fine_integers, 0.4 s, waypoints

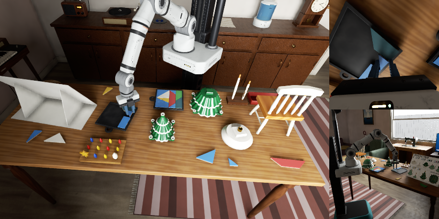R 647 52 35, 0 0 -100, -92 39 0, 26. Base. Camera 1102 633 774, -56 -42 -71, -61 79 2
64730,5199,3544,17365,-26138,12,2598,0,0,0

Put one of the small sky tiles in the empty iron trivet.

64531,5278,3353,17490,-26044,25,1616,0,0,0
